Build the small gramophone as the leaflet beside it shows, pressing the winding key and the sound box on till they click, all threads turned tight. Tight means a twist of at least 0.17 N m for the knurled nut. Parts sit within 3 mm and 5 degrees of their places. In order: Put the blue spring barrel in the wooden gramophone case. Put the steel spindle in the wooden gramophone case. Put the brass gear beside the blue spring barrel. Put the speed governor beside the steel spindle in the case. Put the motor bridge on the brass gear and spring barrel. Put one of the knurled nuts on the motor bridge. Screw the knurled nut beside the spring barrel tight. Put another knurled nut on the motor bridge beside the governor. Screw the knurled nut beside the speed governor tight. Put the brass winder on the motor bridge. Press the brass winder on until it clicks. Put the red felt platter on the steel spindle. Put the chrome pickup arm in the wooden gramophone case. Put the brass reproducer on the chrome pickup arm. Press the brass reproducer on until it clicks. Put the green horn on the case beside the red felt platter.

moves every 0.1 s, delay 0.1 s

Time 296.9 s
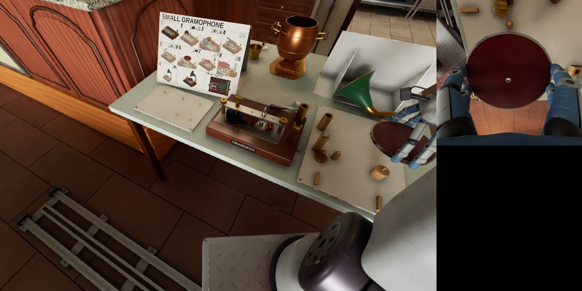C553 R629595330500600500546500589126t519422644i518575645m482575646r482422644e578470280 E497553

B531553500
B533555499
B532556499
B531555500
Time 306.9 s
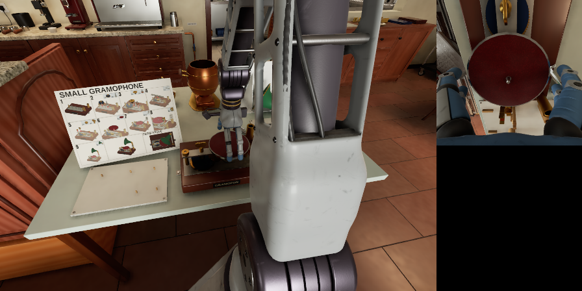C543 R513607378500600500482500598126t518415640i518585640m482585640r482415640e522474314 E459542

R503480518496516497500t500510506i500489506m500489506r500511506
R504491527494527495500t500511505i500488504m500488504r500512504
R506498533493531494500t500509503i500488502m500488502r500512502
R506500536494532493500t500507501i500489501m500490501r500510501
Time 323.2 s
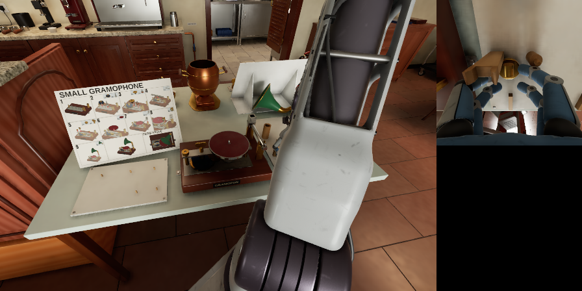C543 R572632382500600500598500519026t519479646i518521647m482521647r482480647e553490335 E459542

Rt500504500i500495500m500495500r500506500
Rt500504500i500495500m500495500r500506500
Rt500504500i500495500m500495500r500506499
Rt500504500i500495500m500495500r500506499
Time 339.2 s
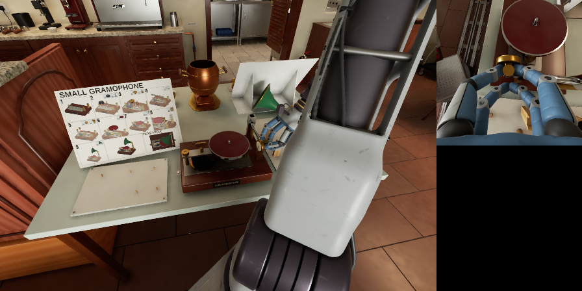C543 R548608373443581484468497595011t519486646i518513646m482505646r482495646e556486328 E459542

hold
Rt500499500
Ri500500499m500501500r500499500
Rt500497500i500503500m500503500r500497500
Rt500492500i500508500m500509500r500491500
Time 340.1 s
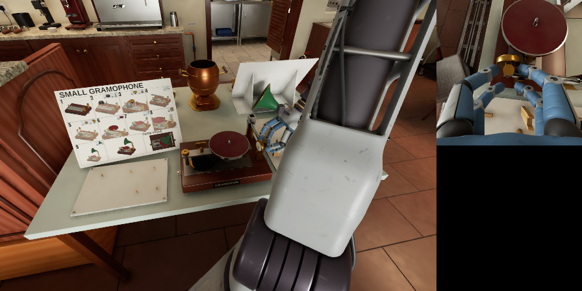C543 R548608373443581484468497595032t519476646i518524646m482519647r482481647e556486328 E459542

Rt500503501i500498501
Rt500502500
hold
Ri500499500
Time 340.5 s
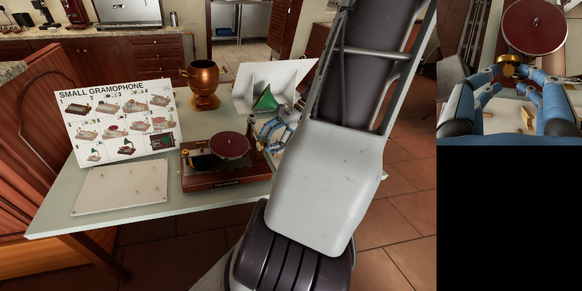C543 R548608373443581484468497595028t519478646i518522647m482521647r482479647e556486328 E459542

hold
R501499501
R504495502
R507490502500500499500t500499500i500501500m500502500r500498500
R507485502501500496500
R505484502502500492500
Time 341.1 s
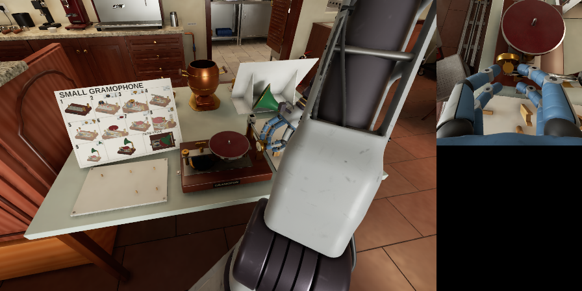C543 R549606373443581484468497595028t519478646i518522647m482521647r482479647e556485327 E459542

R502487501504500487500
R499492499504500484500
R496494498504500483500
R495494499505500482500
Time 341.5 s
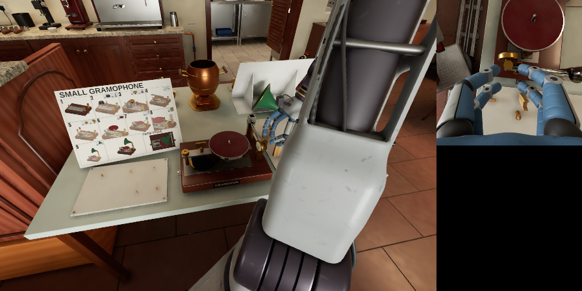C543 R551600374458590488468498595030t519477647i518523647m482523647r482477647e549479319 E459542

R495494499505500482500
R495494499505500482500
R496495499504500484500
R496496498504500486500
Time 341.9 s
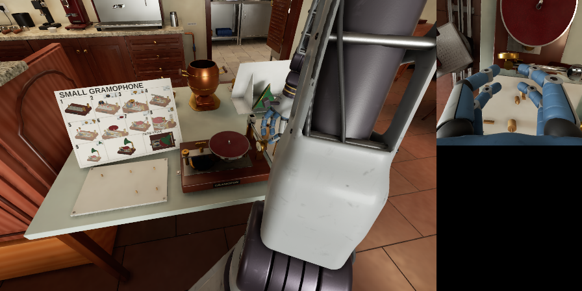C543 R549598373487599496468499595030t519477647i518523647m482523647r482477647e537472308 E459542

R497497499503500490500
R498498500502500494500
hold
hold
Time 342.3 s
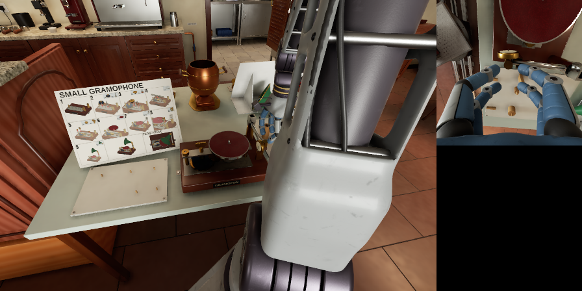C543 R549597373500600500468500595030t519477647i518523647m482523647r482477647e534471305 E459542

hold
R500502499500501500500
R500505499500502499500
R500511499499503499500
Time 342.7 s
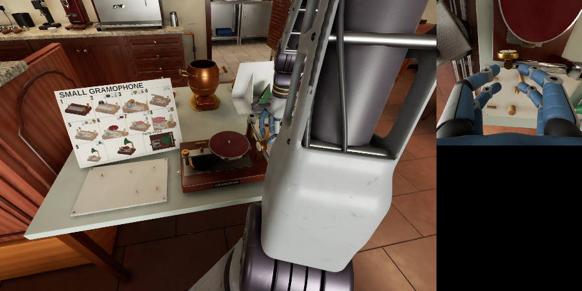C543 R549598373500600500469500595030t519477647i518523647m482523647r482477647e534471305 E459542

R500515499499503500500
R501513499
R501509499
R500505500
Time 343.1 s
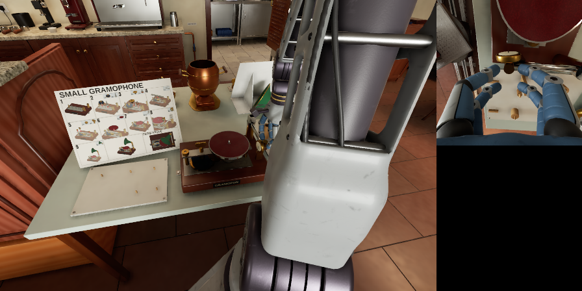C543 R549603373500600499472501596030t519477647i518523647m482523647r482477647e535472309 E459542

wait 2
Rt500502500i500497500m500498500r500502500
Rt500505500i500494500m500495500r500506500
Rm500495500
Rt500505500i500494500m500495500r500506500
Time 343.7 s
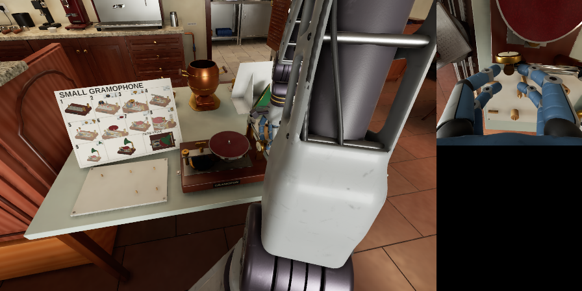C543 R549603373500600499472501596023t519480647i518520647m482520647r482480647e535473310 E459542

Rt500505500i500494500m500495500r500506500
Rt500505500i500494500m500495500r500506500
Rt499500500i500499500m500495500r500506500
Rt500499500i500499499m500495500r500506500
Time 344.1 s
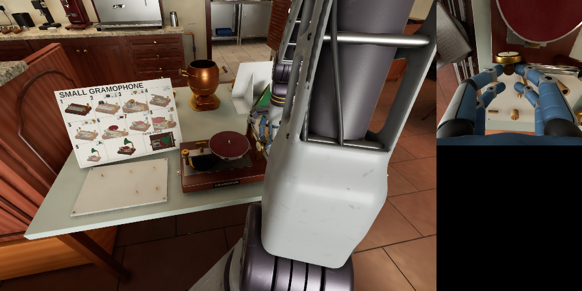C543 R549603373500600499472501596015t519485647i518515648m482515647r482487647e535473310 E459542

Rm500495500r500506500
Rm500494500r500506500
Rm500494500r500505500
Rm500494500
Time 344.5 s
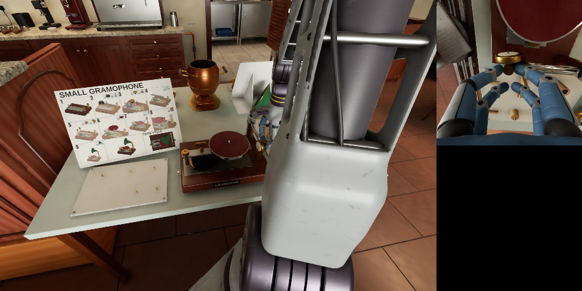C543 R549603373500600499472501596016t519483647i518516647m482509647r482493647e535473310 E459542

Rt500513495i500483493m500485492r500516491
Rt500520491i500472486m500475484r500527483
Rt500516493i500477490m500480488r500522487
Ri500478490m500480489
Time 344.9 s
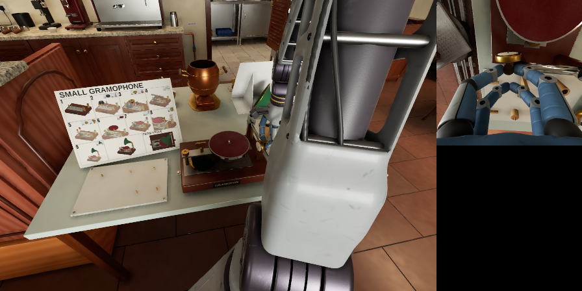C543 R549603373500600499472501596012t519486646i518513646m482506646r482496646e535473310 E459542

Rt500515494r500521488
Rm500480489
hold
R500500500500499500500
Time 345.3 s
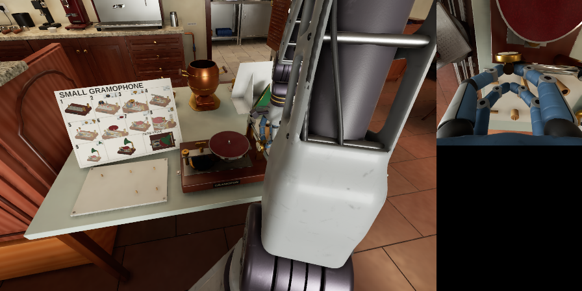C543 R549603373500600499472501596011t519486646i518513646m482506646r482496646e535473310 E459542

R499500501500493500500
R499500502500486500500
R499500502500483500500
R499500502500482500500
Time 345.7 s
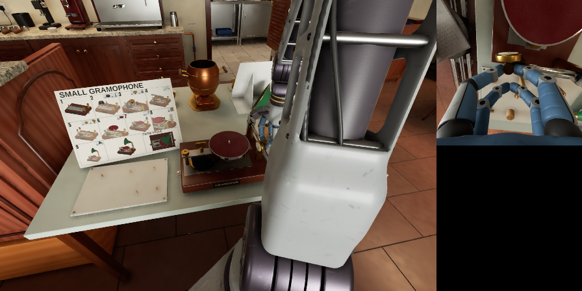C543 R549603373500600499459501591011t519486646i518513646m482506646r482496646e535473310 E459542

R498500503500482500500
R498500502500482501500
R498500502500482501500
R499500502500483500500
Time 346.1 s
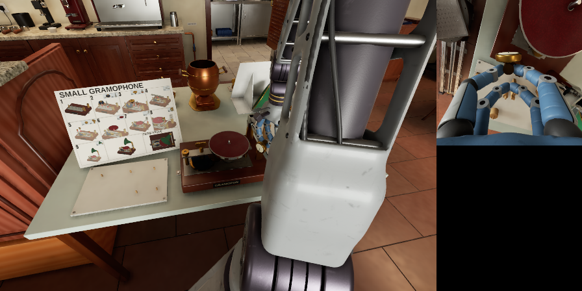C543 R548603374500600499438501579011t519486646i518513646m482506646r482496646e535473310 E459542

R498500502501483500500
R498500502501482500500
R498500501500482500500
R498500501500483500500
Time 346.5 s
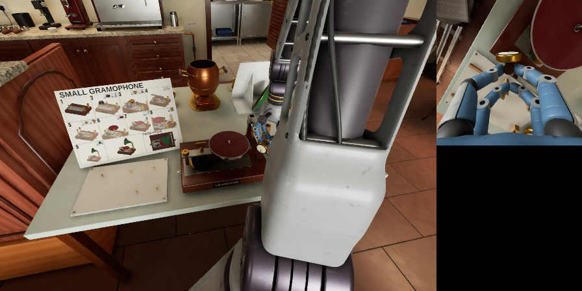C543 R547604375501600500418500557011t519486646i518513646m482506646r482496646e535473311 E459542

R497500501500483500500
R497500500500482500500t500518491i500473486m500476485r500526484
R497500500500482500500t500517492i500474488m500477487r500524486
R497500500500482500500t500516492i500475488m500478487r500523486
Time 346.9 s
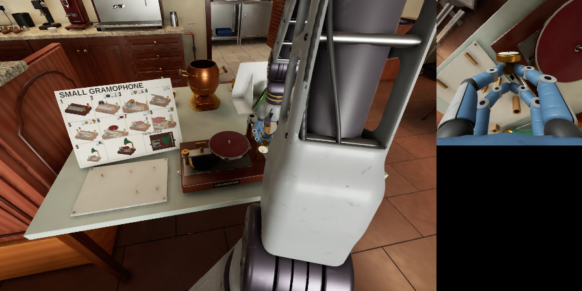C543 R546603376501600500407500536011t519487646i518513646m482506646r482496646e534473311 E459542

R498500500499482500500t500519491i500471485m500474484r500527483
R498500500499483500500t500522488i500467481m500470480r500531479
R497500499500483500500t500525486i500463477m500466476r500535475
R497500499500482500500t500528484i500460473m500463472r500538471
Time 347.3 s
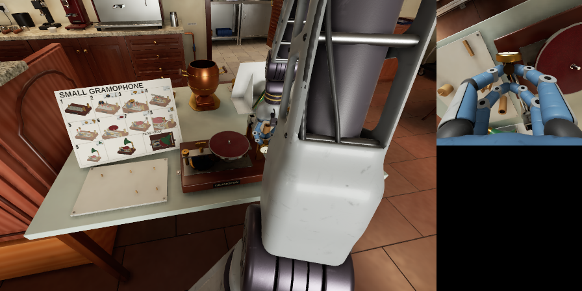C543 R545603376501600500400501507010t518487646i518513646m482506646r482496646e534473311 E459542

R498500499500482501500t500530482i500456469m500460468r500541466
R498500499500484501500
R499500498500490500500
hold
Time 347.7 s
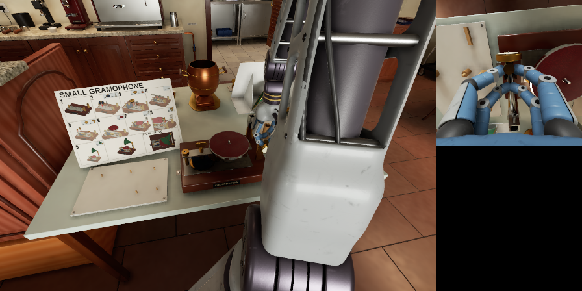C543 R544603376500600500402500482009t518488646i518513646m482505645r482496646e534473311 E459542

hold
R500500500500500500500
hold
hold
hold
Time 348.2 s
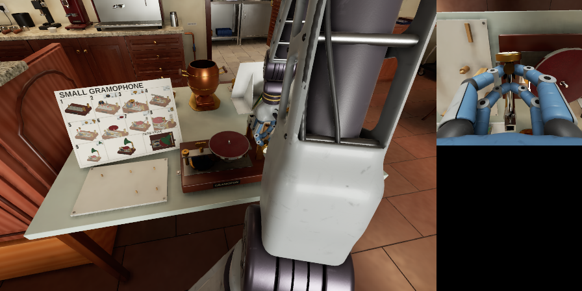C543 R544603376500600501402500481009t518488645i518513646m482505645r482496646e533473311 E459542

R500500500
hold
Rm500461468r500540466
Rm500462468r500539466
Rt501528483i500459471m500464470r500537469
Rt500514493i500478489m500482488r500518488
Rt499500500i500499500m500503500r500497500
Rt500499500i500501500m500504501r500495501
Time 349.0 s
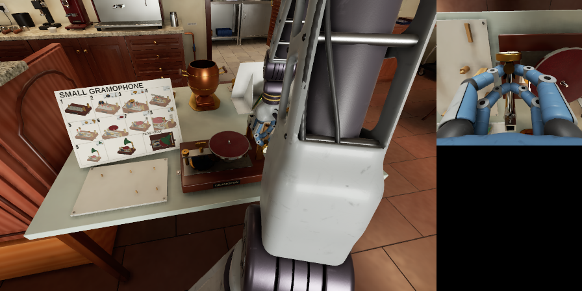C543 R544603376500600501402500481009t518488645i518513646m482506645r482497645e533473311 E459542

Rm500504501r500495501
Rt500500499m500503500
Rt500499499i500500499
Rt500495500i500504499m500505500r500495500
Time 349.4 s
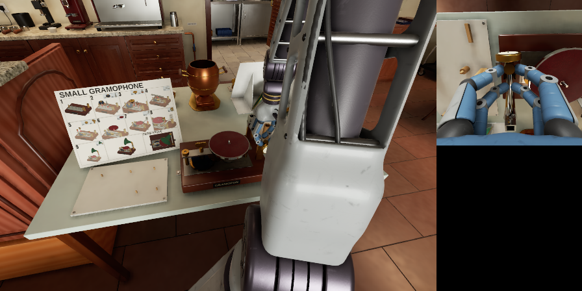C543 R544603376500600500402500481014t518485646i518515647m482510645r482491646e533473311 E459542

Rt500490500i500509499m500512501r500488500
Rt500491501i500508500m500512501r500486501
Rt500496501i500504501r500490501
Ri500500501
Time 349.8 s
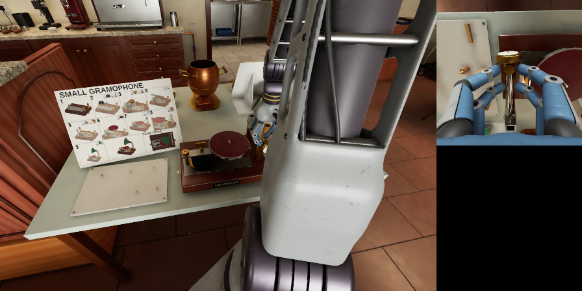C543 R544603376500600500402500481031t518476646i518523646m482521646r482480646e533473311 E459542

Rt500502500m500501500
hold
hold
R500496500m500499500r500501500
R501491499
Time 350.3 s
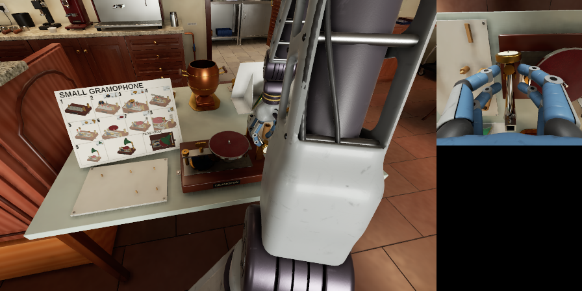C543 R544603376500600500402500481029t518477646i518522647m482523646r482478647e533473311 E459542

R502487499
R502486500499500500500
R501490500
R500496500
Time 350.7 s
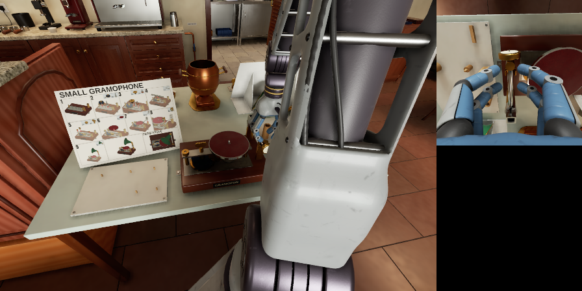C543 R544598376500600500402500481029t518477646i518522647m482522646r482478647e533472307 E459542

hold
hold
R500500501500500501500t500501500i500498500m500499500r500502500
R500499502t500504500i500495500m500496500r500505500
Ri500495500r500505500
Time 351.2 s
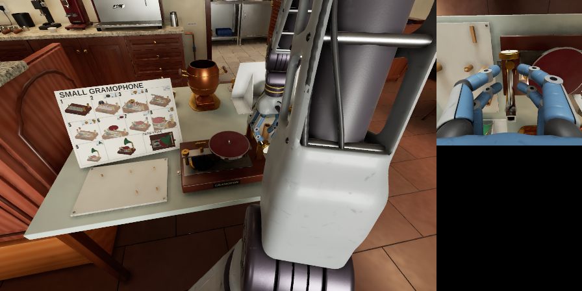C543 R544597376500600500402500481027t518478646i518521647m482522646r482479647e533472307 E459542

Rt500504500i500495500m500496500r500505500
Rt500504500i500495500m500496500r500505500
Rt500504500i500495500r500505500
R500501500t500504501i500495500m500496501r500505500
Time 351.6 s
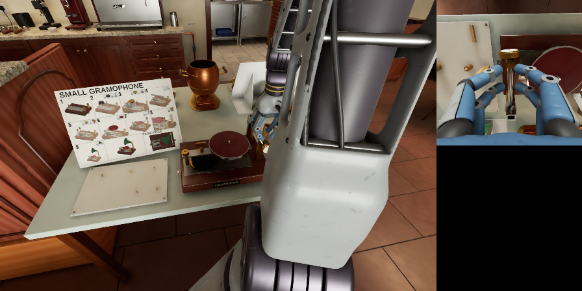C543 R544597377500600500402499481016t518483646i518515647m482517646r482485647e533472307 E459542

R500503500t500504501i500495500m500496501r500505500
R500504500t500505500i500495500m500496500r500505500
R500504500t501506500i500495500m500494500r500505500
R500504500t501506500i500495500m500494500r500505500
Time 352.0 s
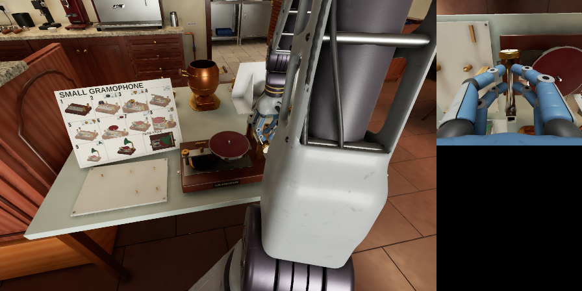C543 R544598377500600500402499481005t518489647i518509647m482513647r482491647e533472308 E459542

R500504500t500505500i500495500m500495500r500504500
R500504500t500504500m500494500r500503500
R500504500t500506497i500492496m500492496r500508496
R501505500t500506497i500494498m500493497r500507497
